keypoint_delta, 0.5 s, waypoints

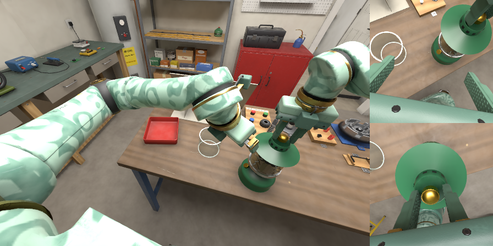R 298 329 276, -1 100 0, 93 0 -36, 36. L 140 302 263, 46 83 33, 57 1 -82, 110. Base. Head 21 45. Camera 1451, 0 70 71, 100 0 0

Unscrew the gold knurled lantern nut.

R499501500548500535455499465 L500500500 B500500500
